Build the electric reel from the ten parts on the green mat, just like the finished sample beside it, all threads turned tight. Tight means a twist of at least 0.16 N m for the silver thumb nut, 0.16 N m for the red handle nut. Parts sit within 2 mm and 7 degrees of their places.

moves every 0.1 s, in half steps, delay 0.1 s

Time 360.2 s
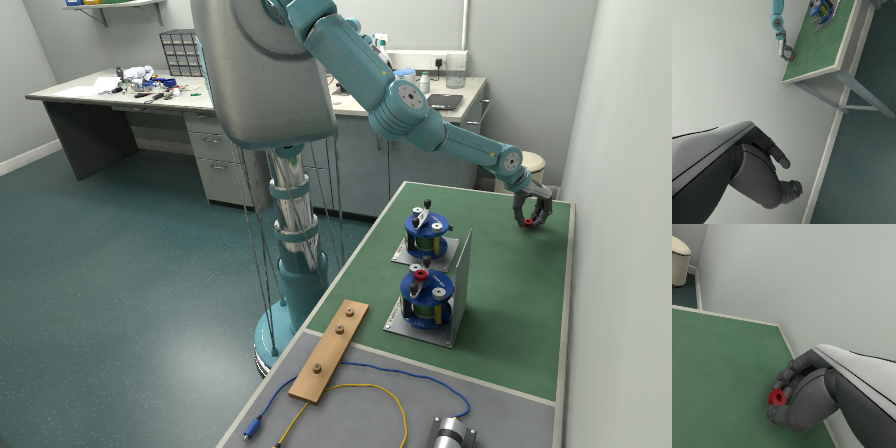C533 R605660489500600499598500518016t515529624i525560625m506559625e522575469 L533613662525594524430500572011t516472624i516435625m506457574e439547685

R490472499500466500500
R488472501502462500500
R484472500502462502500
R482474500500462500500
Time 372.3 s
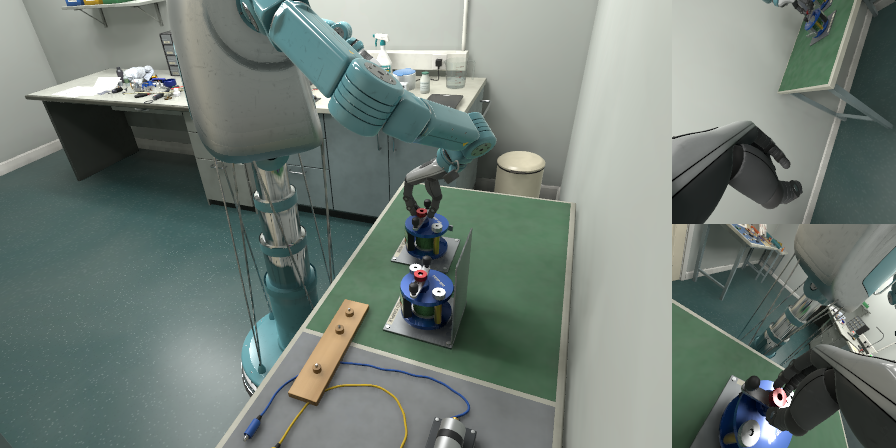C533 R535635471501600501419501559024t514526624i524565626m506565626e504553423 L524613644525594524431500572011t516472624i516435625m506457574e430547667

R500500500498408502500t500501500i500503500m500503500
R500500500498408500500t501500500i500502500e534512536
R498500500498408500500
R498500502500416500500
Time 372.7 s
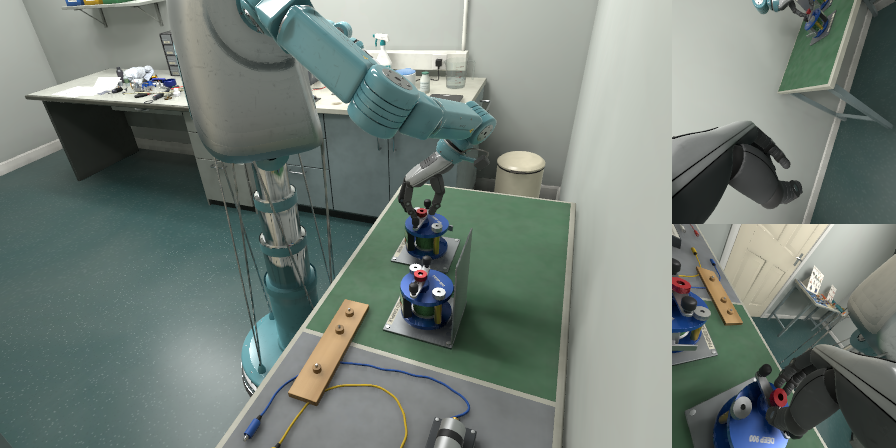C533 R535635471501600500400501495026t515526624i524568626m506568625e511558432 L524613644525594524431500572011t516472624i516435625m506457574e430547667

R500500502500448500500
R500500500500480500500
hold
hold
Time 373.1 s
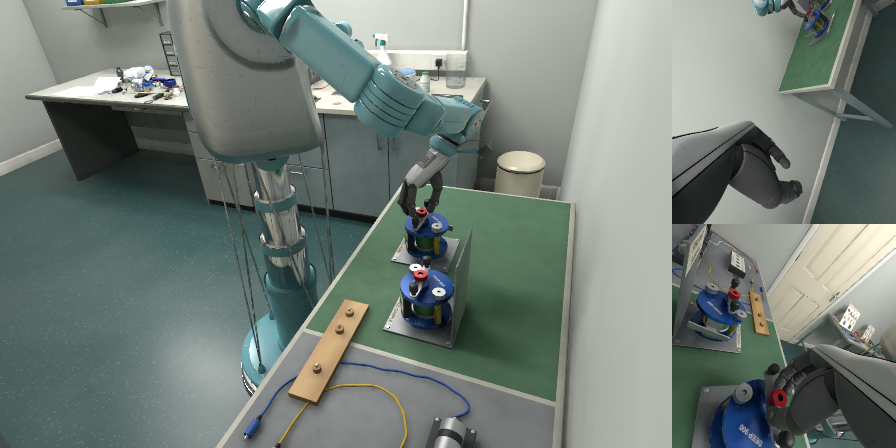C533 R535635471501600501407501463027t515526624i524568625m506568625e514559436 L524613644525594524431500572011t516472624i516435625m506457574e430547667

Rt500502501i500497500m500497500
R500500500500502500500t500504501i500495500m500495500
R500502500500504500500i500495500m500495500
R500502500500506500500t500506500i500495500m500495500
R500500500500510500500t500504498i500498499m500498499
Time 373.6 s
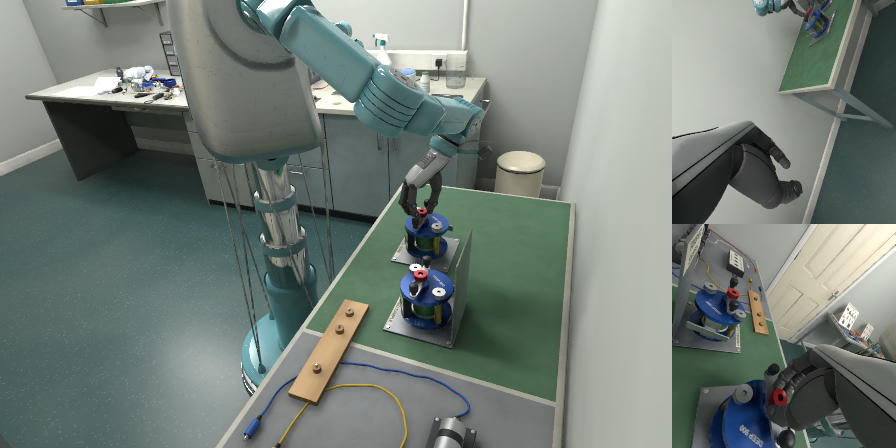C533 R535635471500600501406501465019t515529625i524563626m506564626e514559436 L524613644525594524431500572011t516472624i516435625m506457574e430547667

R500500500500522500500t501508497i499497498m500497498
R500502500500558500500t501512496i499495498m500495497
R500500500500592500500
R500500500500608502500
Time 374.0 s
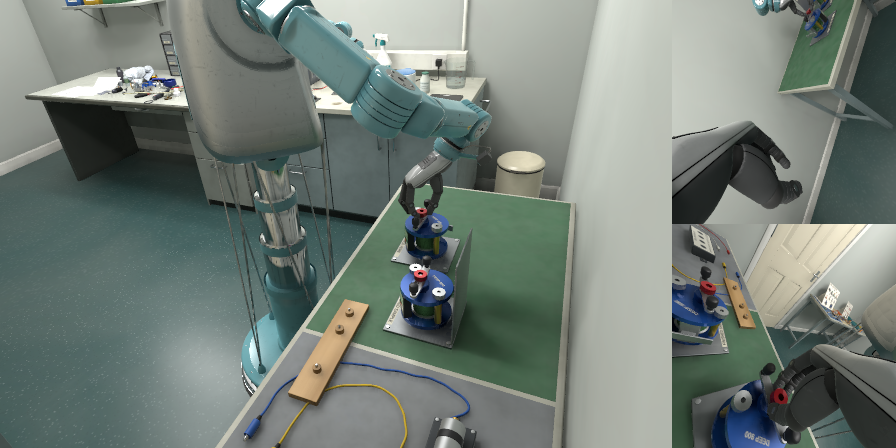C533 R535636471501600500400501495016t515531624i524562625m507563625e513559434 L524613644525594524431500572011t516472624i516435625m506457574e430547667

R500500500502610502500
R500500500502610500500t501511497m499494498
R500500502500610500500e456452445
R502500502500610500500t502512497i499494499
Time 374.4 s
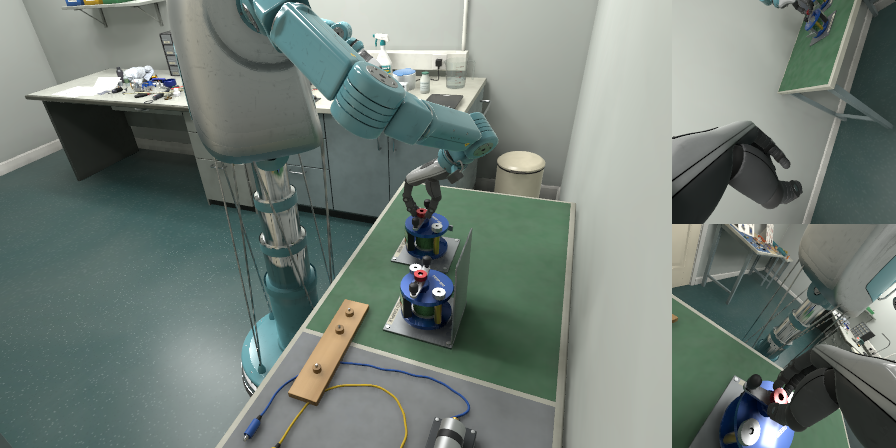C533 R535636471500600500428500569016t515531624i524562625m506563625e505555425 L524613644525594524431500572011t516472624i516435625m506457574e430547667

R502500500502604500500
R502498500502566498500t502514496i499494498m500494498
R502500500500524498500t502515495i498493497m500493497
hold
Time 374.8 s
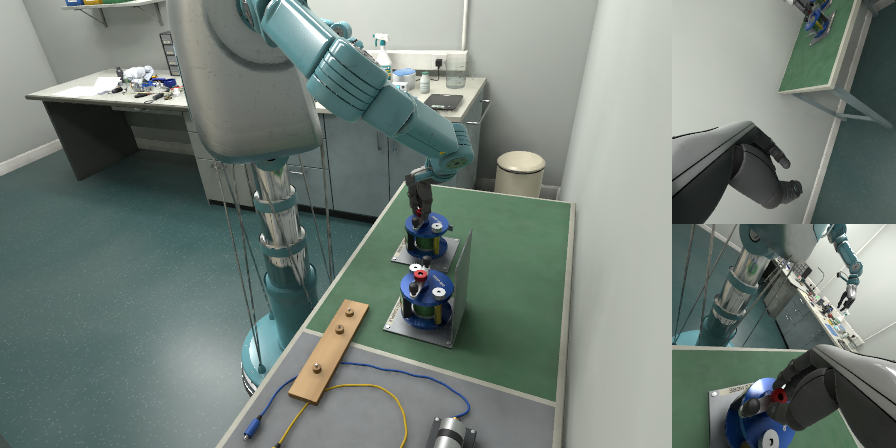C533 R535636471500600500479500598015t515532624i524562625m506563625e498544416 L524613644525594524431500572011t516472624i516435625m506457574e430547667

hold
R502498500500496500500t501511497i499494498m500495498
R502498502500486500500t500504499i500498499m500498499
R502498502500456500500t500499500i500501500m500501500
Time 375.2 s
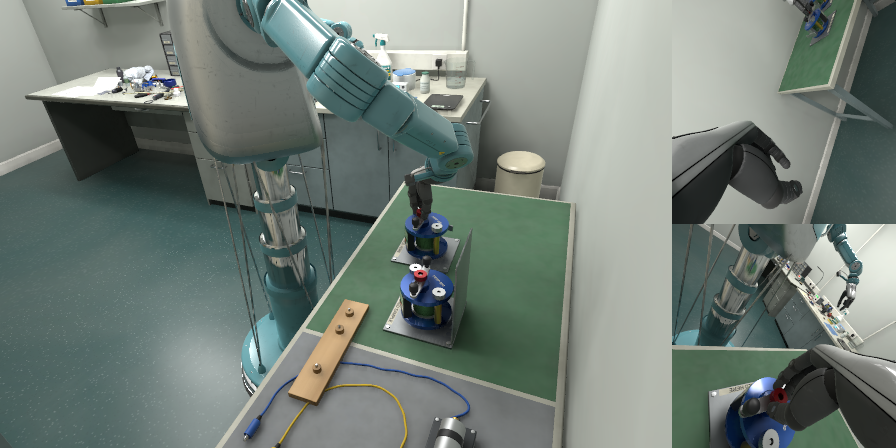C533 R535636471500600500477500597016t516532624i524562625m506562625e498544416 L524613644525594524431500572011t516472624i516435625m506457574e430547667

R502498500500426500500t499499500
R502500500500410500500t499499500i500502500m500502500
R500500500500406500500t499498500i500502500m500503500
R498500500498406500500t500497500i500502500m500503500
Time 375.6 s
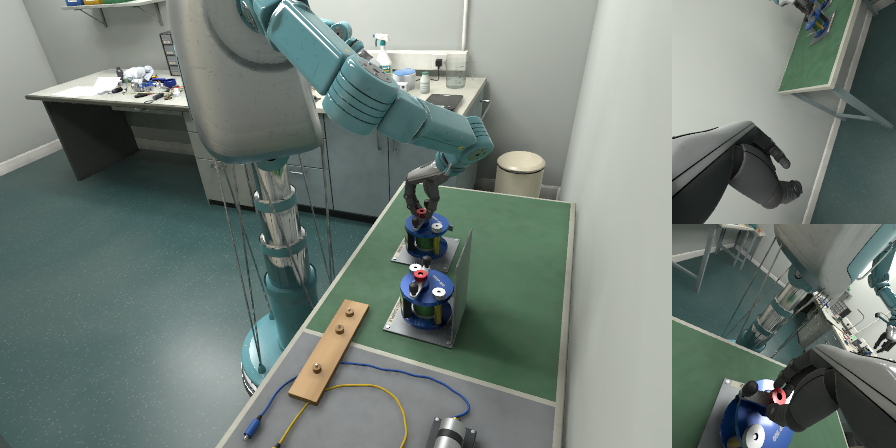C533 R535635471500600501431500573020t516529624i524565625m506564625e502552421 L524613644525594524431500572011t516472624i516435625m506457574e430547667

R498500498498406500500t500498500
R500500500498406500500i500501500e537518542
R500500500498408500500t500499500i500501500m500501500
R500500500498408500500i500501500
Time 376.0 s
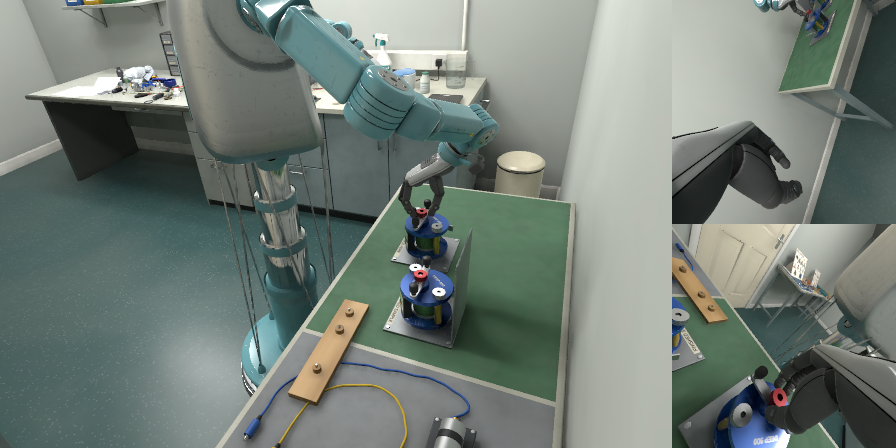C533 R535635471500600501401500513024t515527624i524566625m506567625e510558430 L524613644525594524431500572011t516472624i516435625m506457574e430547667

R500500500500414500500
R500500500500446500500t500499500
R500500500498480500500
hold
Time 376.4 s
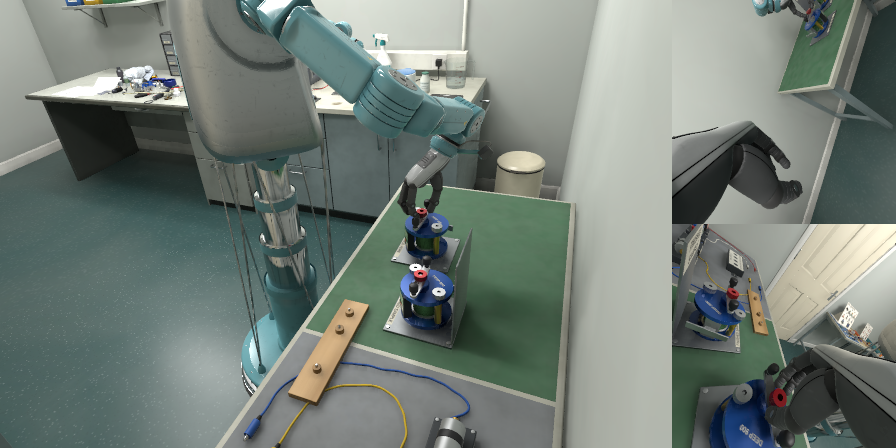C533 R535635471500600501407501464026t515526624i524567625m506567625e514560436 L524613644525594524431500572011t516472624i516435625m506457574e430547667

hold
Rt500502500i500498500m500498500
R500500500500502500500t500504500i500496500m500496500
R500502500500504500500t500504500i500496500
R500502500500506500500t500504500i500496500m500496500
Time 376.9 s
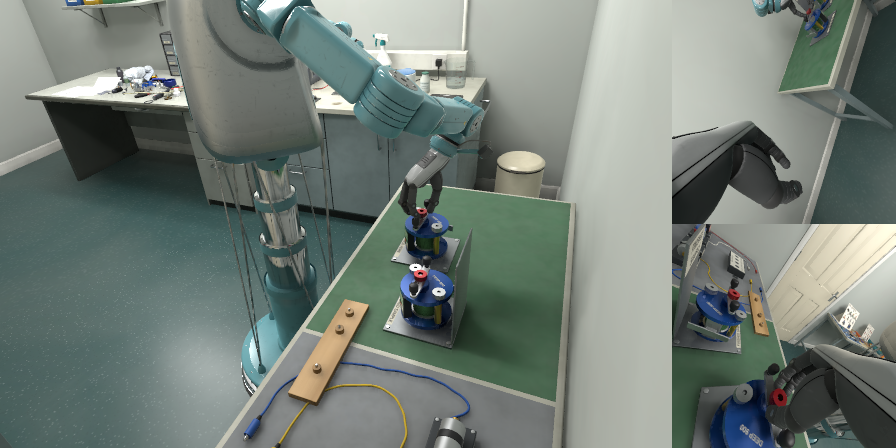C533 R535635471500600500406500465021t515529624i524565625m506565625e514560436 L524613644525594524431500572011t516472624i516435625m506457574e430547667

R500502500500510500500t500503500i500496500m500501500
R500500500500522500500t500501500i500499500m500499500
R500500500500556500500t500508498i499497499m500496499
R500502500502590500500t501513496i498494498m500493498
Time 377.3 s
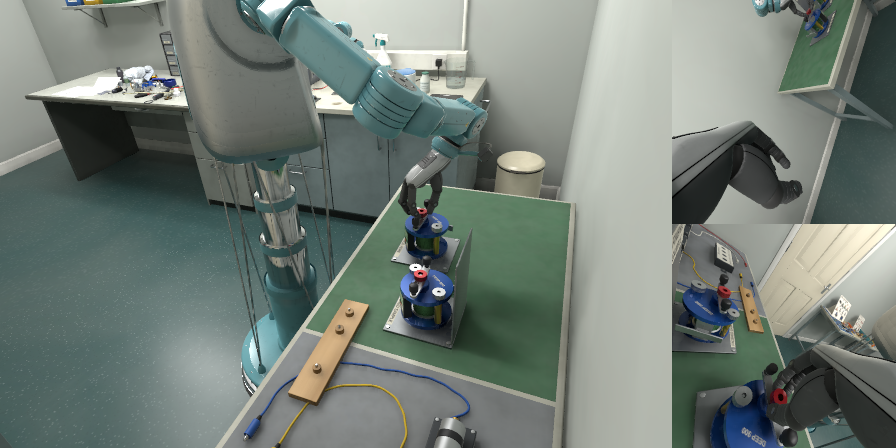C533 R535635471500600500403500478018t515530624i524563626m506564625e514560435 L524613644525594524431500572011t516472624i516435625m506457574e430547667

R500502500502608500500t501510497i499495498m500496498
R498500500502612500500t502512497i499493498m500494498
R500500500500612500500t502513496e458462447
R500500500500610500500t503515496i499492498m500494498
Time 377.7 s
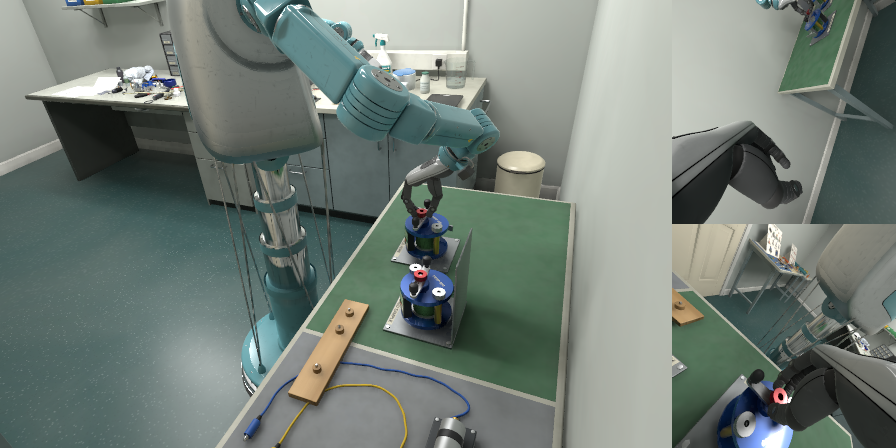C533 R535636471501600500415500553016t514531624i524562625m506562625e507557427 L524613644525594524431500572011t516472624i516435625m506457574e430547667

R500500500502610500500t503516495m500493497
R500500500502602500500
R502500500502566500500i498492497
hold
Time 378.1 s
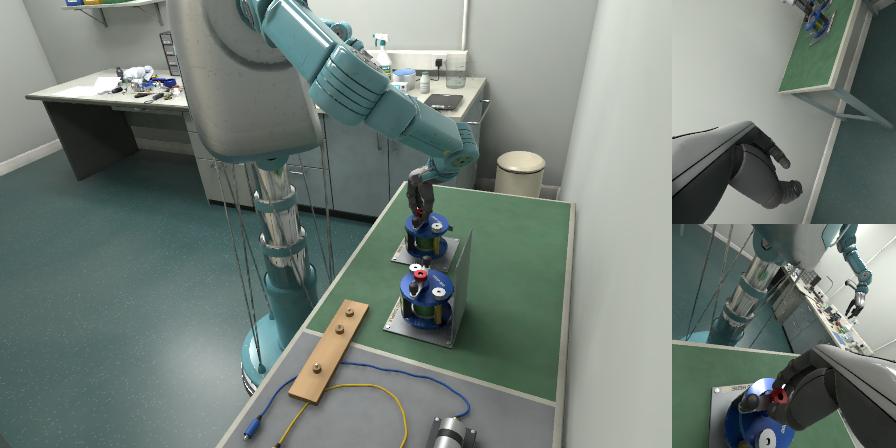C533 R535636471500600500475500597015t515532624i525562625m506562625e498546417 L524613644525594524431500572011t516472624i516435625m506457574e430547667

hold
hold
R500498500500496500500t501508498i499496499m500497499
R500498502500486500500t499500500i500499500m500500501
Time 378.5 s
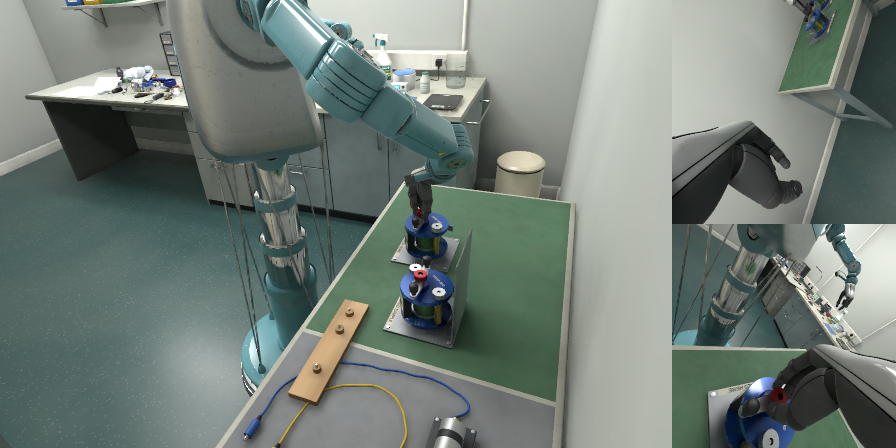C533 R535636471500600501479499598015t515532624i524562625m507562625e497545416 L524613644525594524431500572011t516472624i516435625m506457574e430547667

R502498502500456498500t500499500i500501500m500501500
R500500500500426498500t500499500i500501500m500502500
R500500500498410500500t500499499i500502499m500502499
R500500500498408500500t500498500i500503500m500503500e543540545
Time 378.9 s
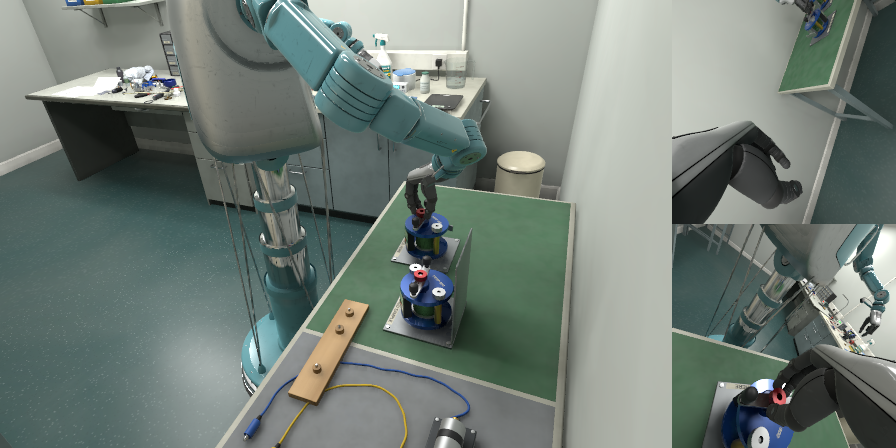C533 R535635471501600501444499583020t515529624i525564625m507564625e500550419 L524613644525594524431500572011t516472624i516435625m506457574e430547667

R500500500498408500500t500497500i500503500
R500500500498406500500t500498500
R500500500498406500500m500501500
R500500500498408500500t500499500i499501500m500501500
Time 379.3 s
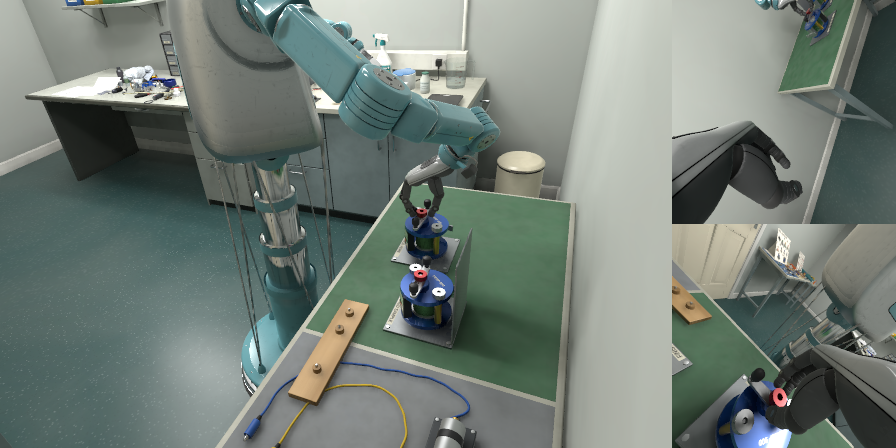C533 R535635471501600501404500529025t515527624i525567625m507567625e508557428 L524613644525594524431500572011t516472624i516435625m506457574e430547667

R500500500498408500500
R500500502498414500500m500501500
R500500502498446500500
hold
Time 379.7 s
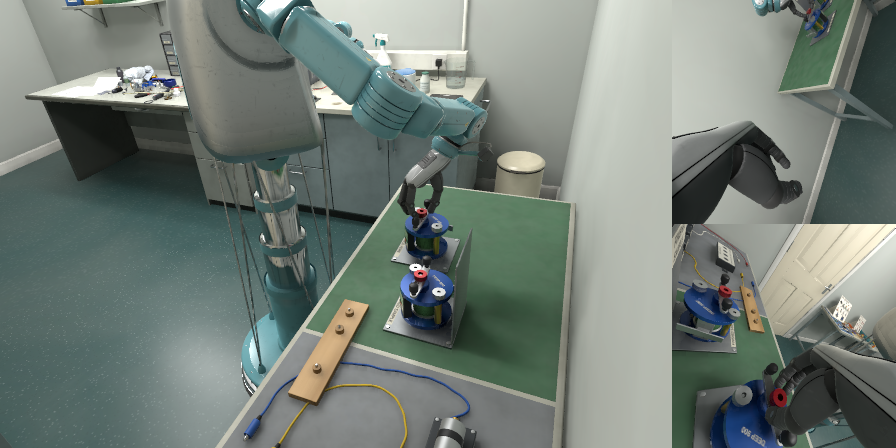C533 R535635471501600501406501467026t515526624i524567625m507568625e513560435 L524613644525594524431500572011t516472624i516435625m506457574e430547667

R498500500500498500500
hold
R500500500
Rt500502500i500498500m500497500
Rt500504500i500496500m500495500
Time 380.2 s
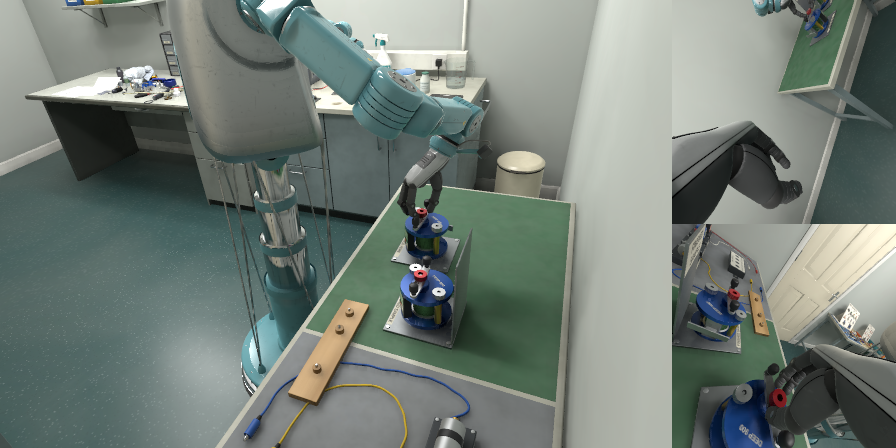C533 R535635471501600500407501464026t515526624i524567625m507568625e514560436 L524613644525594524431500572011t516472624i516435625m506457574e430547667

R500502500500502500500i500496500
Rt500504500i500496500m500495500
R500502500500506500500t500503500i500496500m499500500
R500500500500512500500t501504499i500498499m500498499
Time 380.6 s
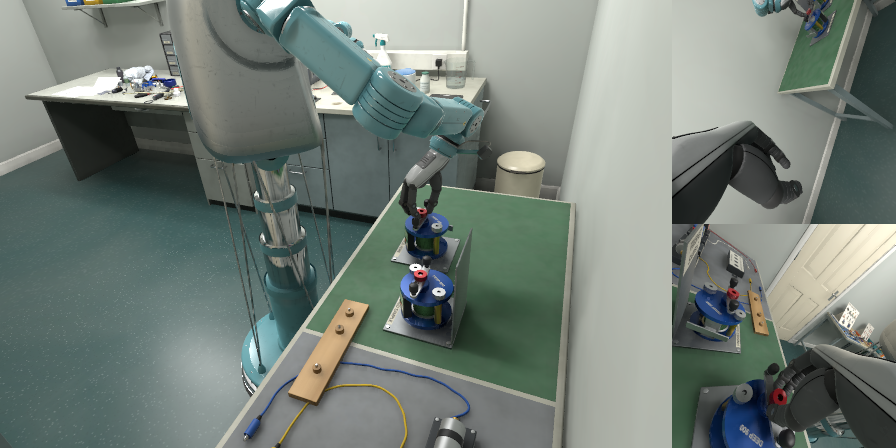C533 R535635471501600500406501465019t515530624i524563625m507563626e514560436 L524613644525594524431500572011t516472624i516435625m506457574e430547667

R500502500500522500500t501510497i499496498m500495497
R500502500500556500500t501510497m500494498
R500500500502590500500
R498500500502608500500t501509497i499495499e470480458
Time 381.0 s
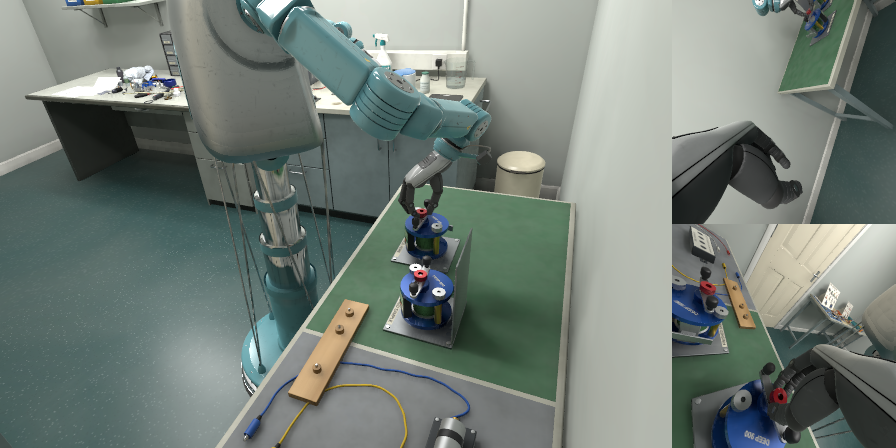C533 R535636471501600500400501495016t515531624i524563625m507563625e512560434 L524613644525594524431500572011t516472624i516435625m506457574e430547667

R498500500502610502500t501510497m500494498
R500500500500610502500t501512497i499495499
R500500500500610500500t501514496i499494498m500494497
R500500500500610500500t502515495i499493498m499493497
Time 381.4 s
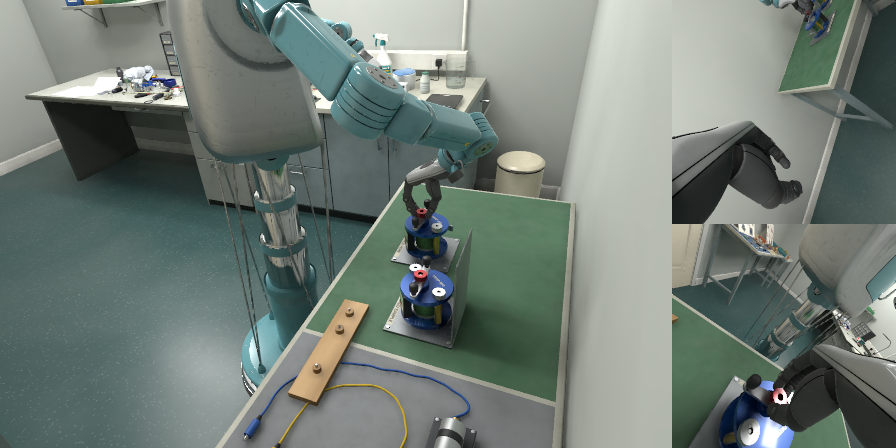C533 R535636471500600500428500569016t515531624i524562625m507562625e505555425 L524613644525594524431500572011t516472624i516435625m506457574e430547667

R500500500502604500500
R502500500502566498500
R502500500500524498500
hold
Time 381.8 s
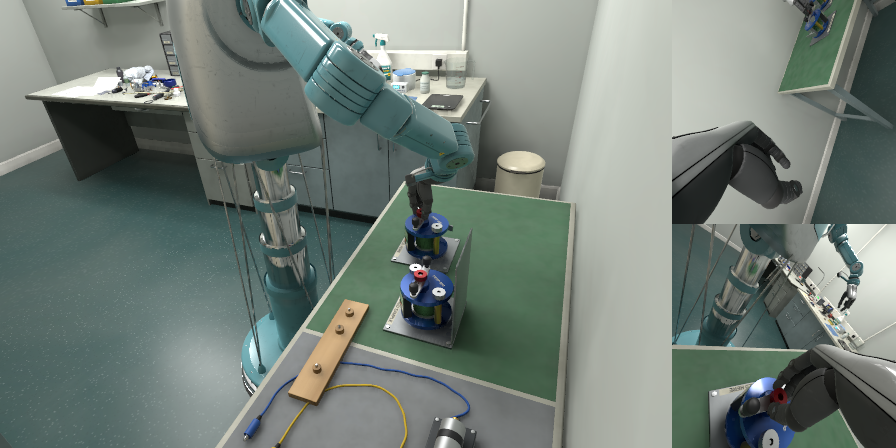C533 R535636471500600500479500598015t515532623i524562625m506562625e497545416 L524613644525594524431500572011t516472624i516435625m506457574e430547667

hold
R502498502500496500500t501511497i499495498m500495498
R502498502500486500500t500504499i500498499m500498499
R502498502500456500500t500499500i500501500m500501500e518522516
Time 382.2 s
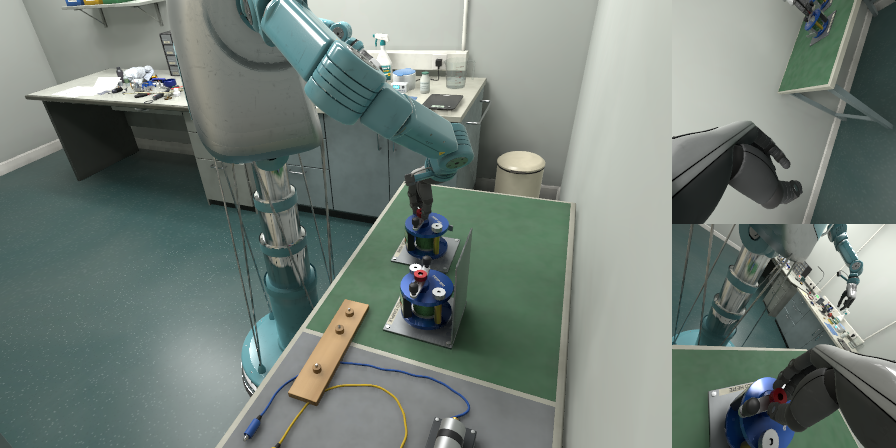C533 R535636471500600500477500597016t515531624i524562625m506562625e497545416 L524613644525594524431500572011t516472624i516435625m506457574e430547667

R500500502500426500500t500499500i500501500
R500500500500410500500t499499500i500502500m500502500
R500500500500406500500t499498500i500502500m500503500
R500500500500406500500i500502500
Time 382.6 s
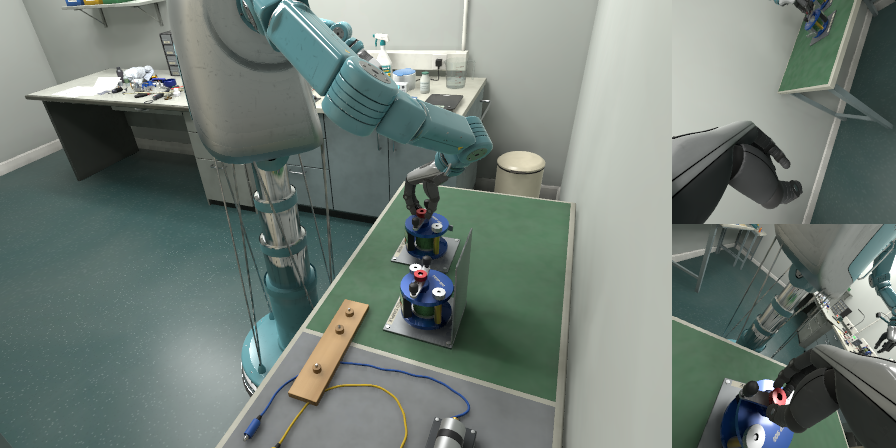C533 R535635471501600501431500573020t515529624i524564625m506564625e502552421 L524613644525594524431500572011t516472624i516435625m506457574e430547667

R500500500498406500500
R500500500498406500500t500499500i500502500m500502500
R500500500498408500500t500499500
R498500500498408500500t500498500
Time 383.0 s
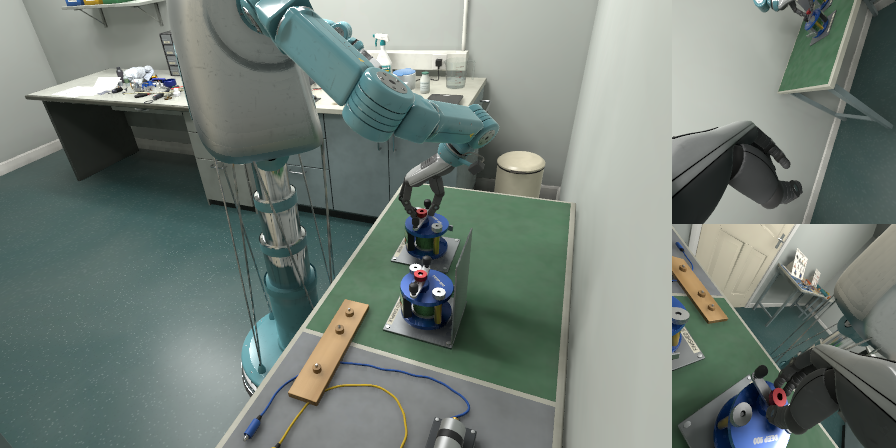C533 R535635471500600501401500513024t515528624i524567625m506567625e509559430 L524613644525594524431500572011t516472624i516435625m506457574e430547667

R498500500498414500500
R500500500498446500500
R502500500498480500500
R500500500
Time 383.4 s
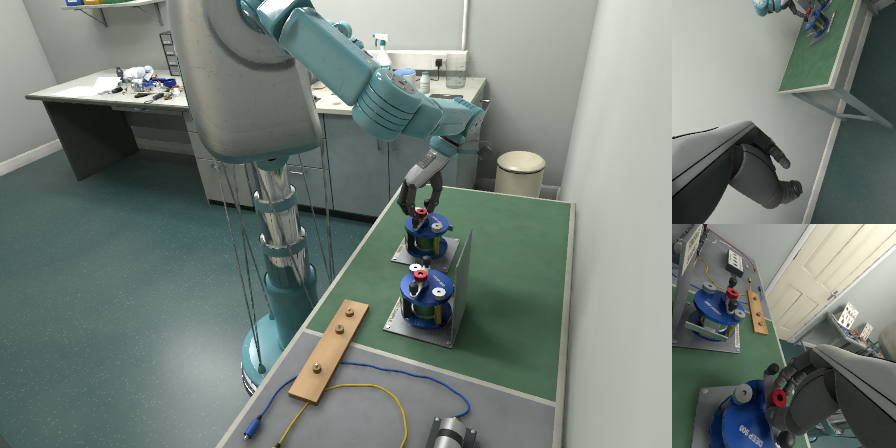C533 R535635471500600500407500464026t515526624i524567625m506567625e513561436 L524613644525594524431500572011t516472624i516435625m506457574e430547667

hold
Rt501502500i499498500m500498500
Rt501504500i499496500m500496500
R500500500500502500500
R500502500500504500500t500503500i500496500m501496500
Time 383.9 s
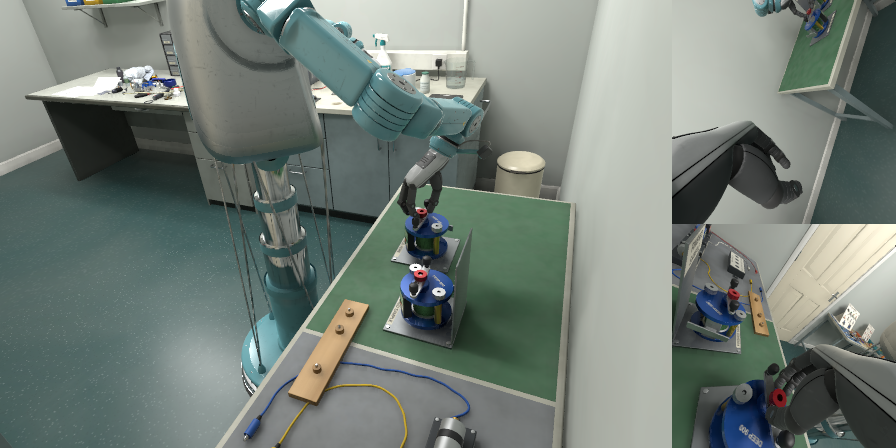C533 R535635471500600500407500464023t515528624i524566625m506566625e513561436 L524613644525594524431500572011t516472624i516435625m506457574e430547667

R500502500500506500500t500503500i500496500m501496500
R500502500502510500500t500502500i500499500m500499500e502492496
R500500500502522500500t501508498i499498499m499497499
R500500500500556500500t501515495i499495498m499495497
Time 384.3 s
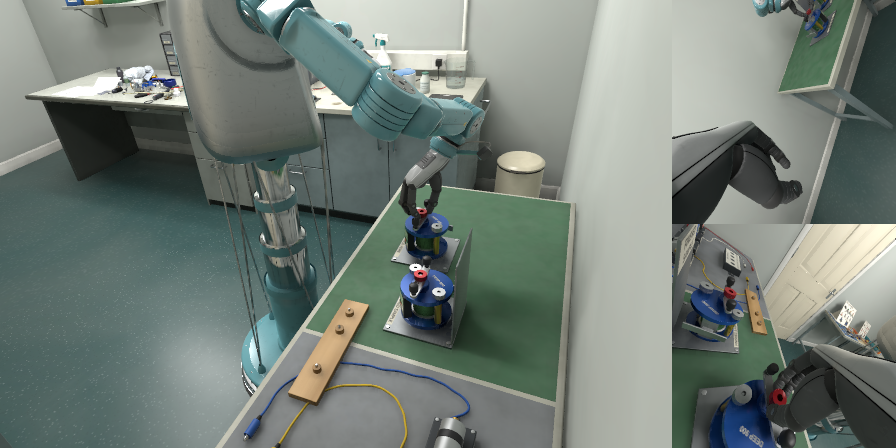C533 R535636471500600500405500468018t515529624i524562625m507563625e513561436 L524613644525594524431500572011t516472624i516435625m506457574e430547667

R500502500500590500500i499494498m500494497
R500500500500608500500t502515496i499492498m500493498
R498500500502610500500m500493498
R498500500502610500500
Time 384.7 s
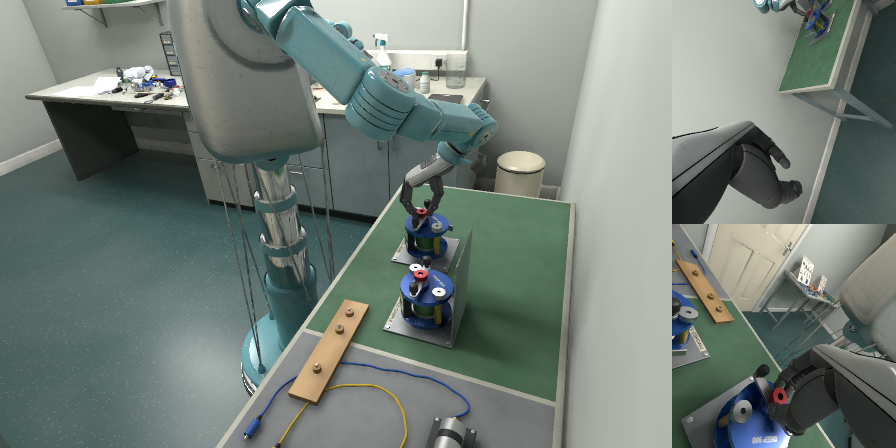C533 R535636471501600500403501525016t515532623i524562625m506562625e509558430 L524613644525594524431500572011t516472624i516435625m506457574e430547667

R500500500500610500500
R500500500500612500500
R500500500502604500500
R500500500502566500500
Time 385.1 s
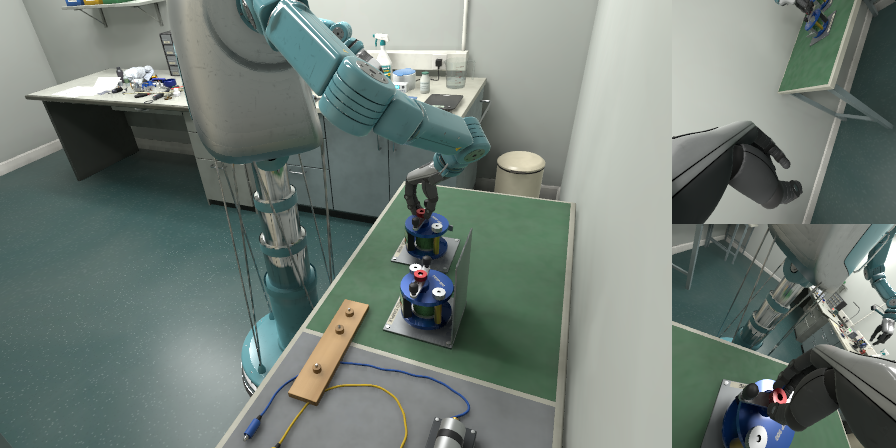C533 R535636471500600499452501588016t515531624i524562625m506562625e499550419 L524613644525594524431500572011t516472624i516435625m506457574e430547667

hold
hold
hold
R500500500500496500500t502511497i499494498m500495498
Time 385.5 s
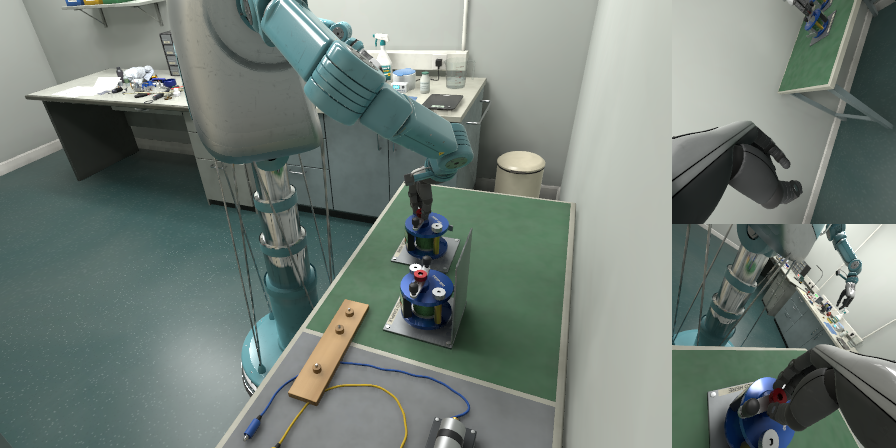C533 R535636471500600500479500598015t515531624i524562625m506562625e497545416 L524613644525594524431500572011t516472624i516435625m506457574e430547667

R500500500500486500500t500504499i500498499m500498499
R500500500500456500500t500499500i500501500m500501500
R500500500500426500500t500499500i500501500e531538532
R500500500500412500500t500498500i500502500m500502500
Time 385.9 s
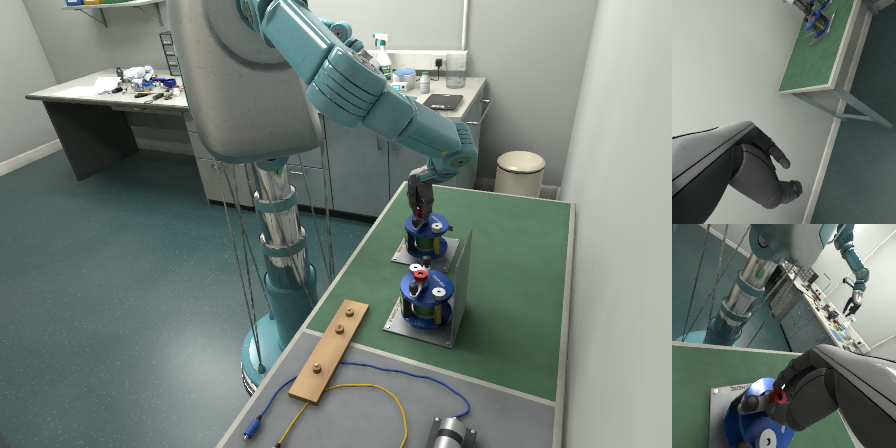C533 R535636471500600500465500594017t515530624i524563625m506562625e498548417 L524613644525594524431500572011t516472624i516435625m506457574e430547667

R502500500500408500500t500498500i500502500m500502500
R500500500498408500500t500497500i500503500m500503500
R500498500498408500500m500503500
R500500500498408500500i500502500
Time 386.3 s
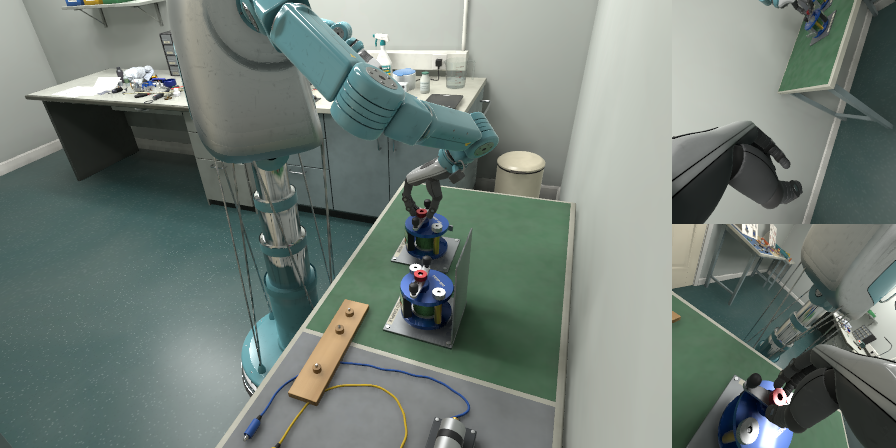C533 R535635471500600501415500553023t515528624i524565625m506565625e506556426 L524613644525594524431500572011t516472624i516435625m506457574e430547667

R500500500498408500500
R500500502498408500500m500501500
R500500502500416500500
R500500500500446500500
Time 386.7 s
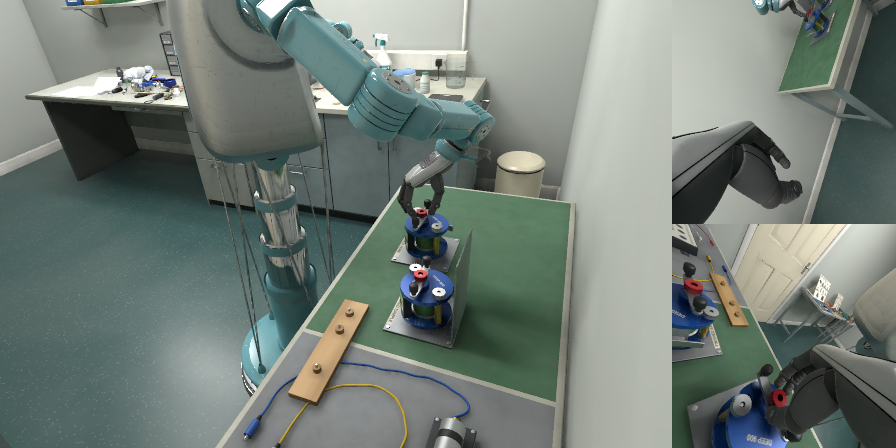C533 R535635471500600500401500487026t515526624i524567625m506567625e512560434 L524613644525594524431500572011t516472624i516435625m506457574e430547667

hold
hold
hold
Rt500504500i500495500m500495500
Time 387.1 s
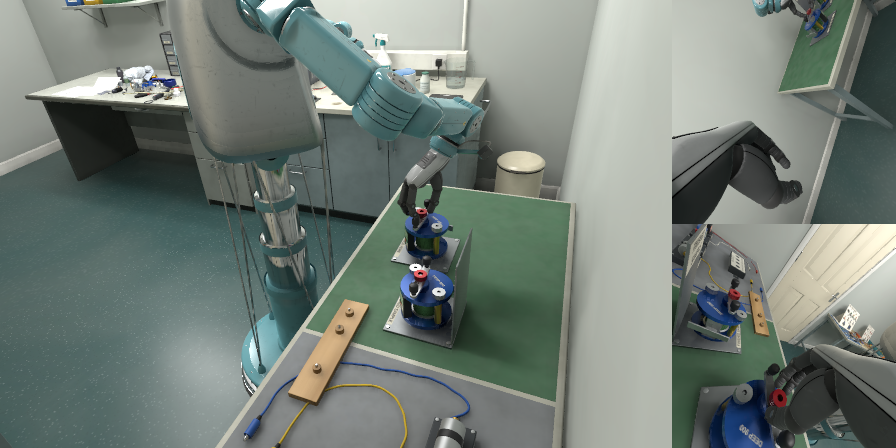C533 R535635471500600500407500464026t515526624i524567625m506568625e513561436 L524613644525594524431500572011t516472624i516435625m506457574e430547667

R500502502500502500500
R500502500500504500500t500504500i500495500m500495500
R500500500500506500500t500504500i500497500m500496500
R500500500500510500500t500502499i499499499m500499499
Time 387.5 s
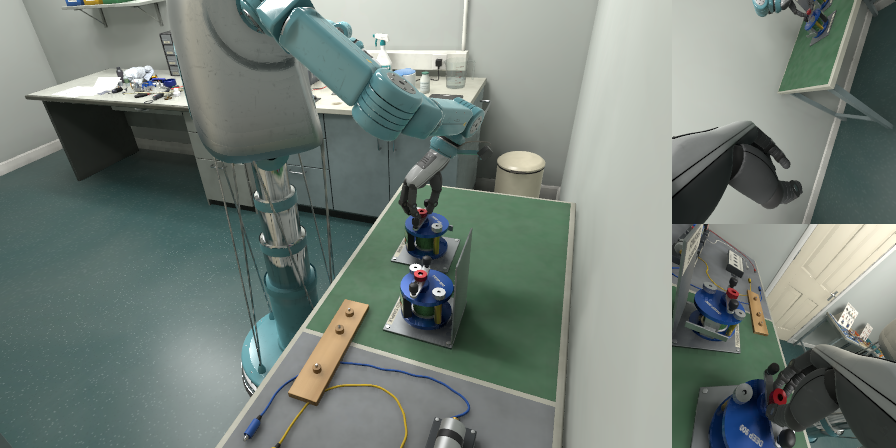C533 R535635471500600500406500466019t515529624i524563625m506563626e513561436 L524613644525594524431500572011t516472624i516435625m506457574e430547667

R500502500500522500500t501508498i499496499m500496498
R500502500500556500500t501514496i499493498m500493497
R498500500500590500500t502515495m500492497
R498500500500608500500t502516495i499492498m499492497
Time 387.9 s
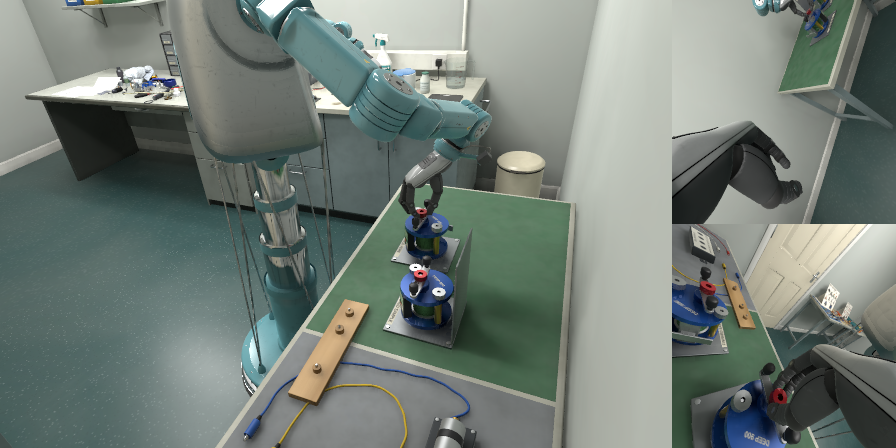C533 R535636471500600500400500495016t515531624i524562625m507562625e512561435 L524613644525594524431500572011t516472624i516435625m506457574e430547667

R500500500502610500500e463472450
R500500500502610500500
R500500500502612500500
R500500500500612500500
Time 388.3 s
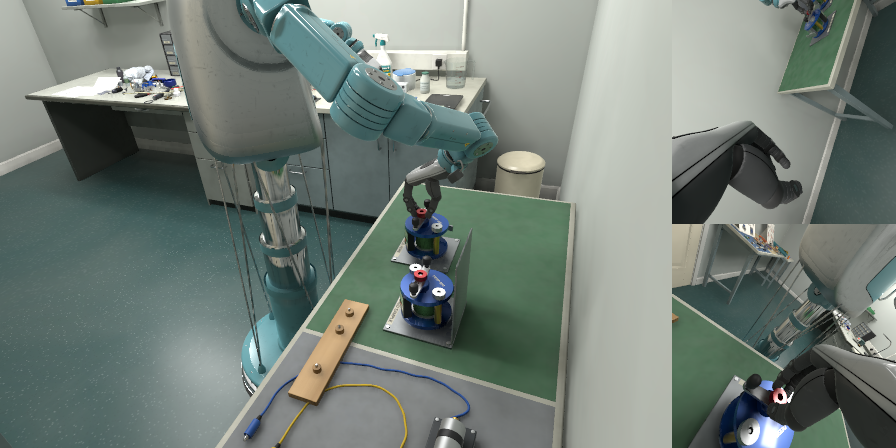C533 R535636471500600500428500569015t515531624i524561625m506562625e505556425 L524613644525594524431500572011t516472624i516435625m506457574e430547667

R500500500500602500500
R500500500502564500500
R500500500502524500500
hold
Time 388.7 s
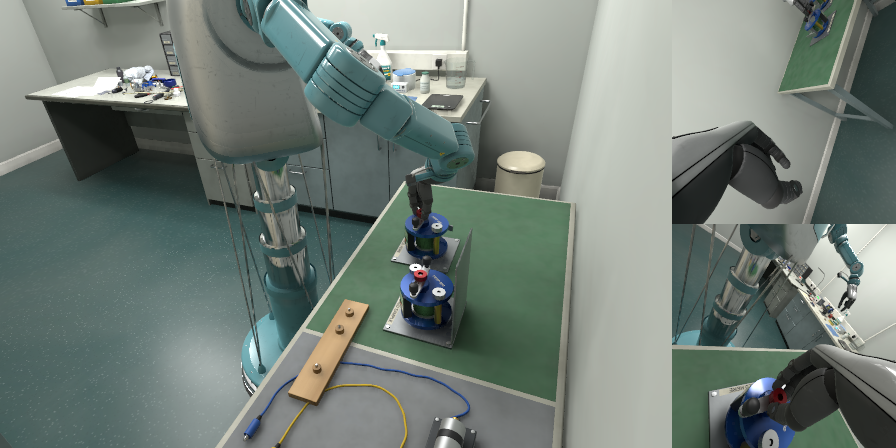C533 R535636471500600500479500598015t515531624i524561625m506562625e497546416 L524613644525594524431500572011t516472624i516435625m506457574e430547667

hold
R500500500500496498500t502512497i498494498m500495498
R500500500500486498500t500504499i499498499m500498499
R500498500500456500500t500499500i500501500m500501500
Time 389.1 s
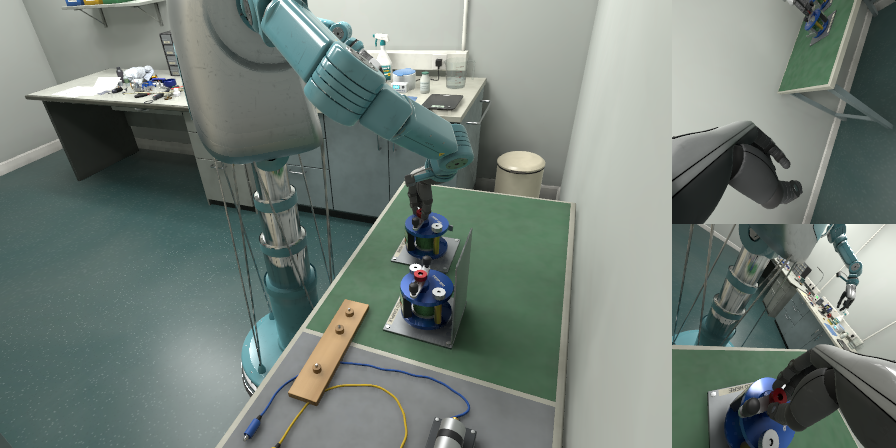C533 R535636471500600501477499597016t515531624i524562625m506562625e496546416 L524613644525594524431500572011t516472624i516435625m506457574e430547667

R502500500498426500500t500499500m500501500
R502500500498412500500t500498500i500502500m500502500e538544540
R500500500500408500500t500498500i500502500m500502500
R500500500500408500500t500497500i500503500m500503500
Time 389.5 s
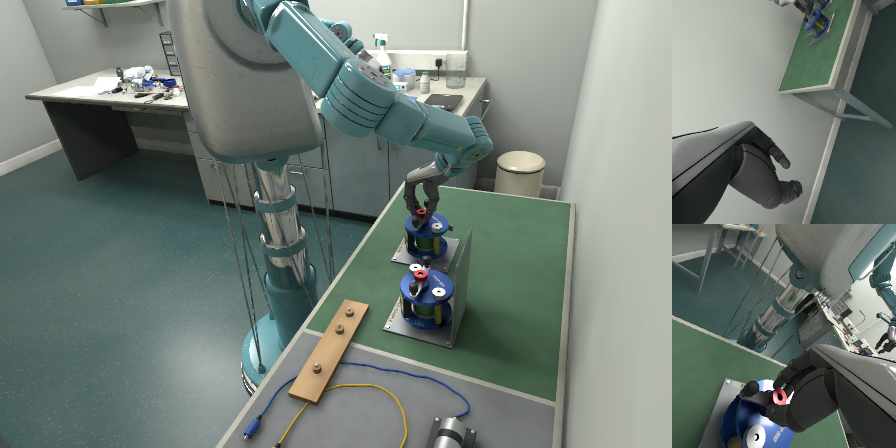C533 R535635471501600501431500572020t515529624i524564626m506564625e501553421 L524613644525594524431500572011t516472624i516435625m506457574e430547667

R500500500498408500500t500498500i500503500m500503500
R500500500498408500500i500503500
R500500500498408500500t500499500
R500500502498408500500m501501500
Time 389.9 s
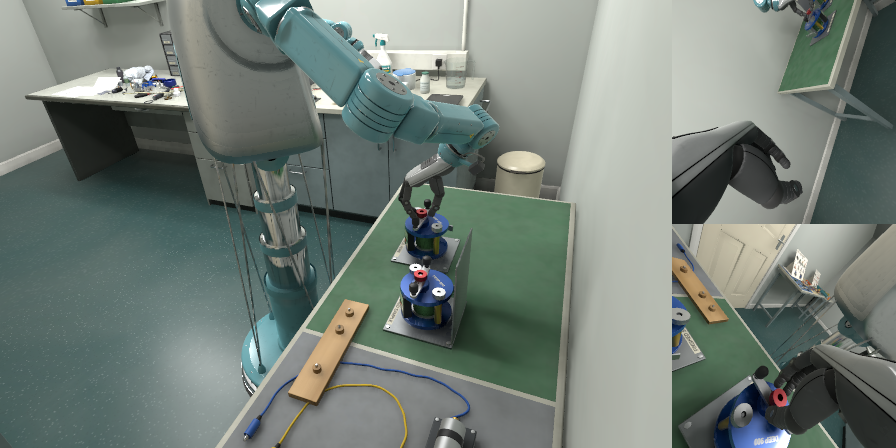C533 R535636471500600501401500513025t515527624i524568626m506567625e509559431 L524613644525594524431500572011t516472624i516435625m506457574e430547667

R500500502498416500500
R500500500500448500500
R500500500500480500500
hold
